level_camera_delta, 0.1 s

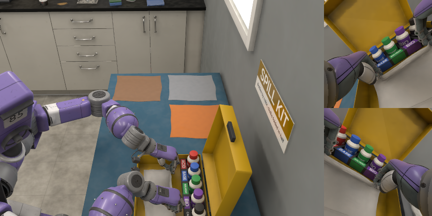R 38 993 676, 20 98 1, 98 -20 2, 0, tips 15 44 123, 24 55 125, 6 55 124, -10 43 56. L 34 994 856, 21 98 1, -98 21 -2, 0, tips 14 -48 121, 23 -52 126, 3 -47 123, -12 -47 122. Base. Camera 1838, 0 62 78, 100 0 0

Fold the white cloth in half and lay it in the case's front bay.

R501499500500500500501t502516493i498491496m499492496r500500500 L501498500500500500500t506476486i495525488m501506497r500499500 B500500500
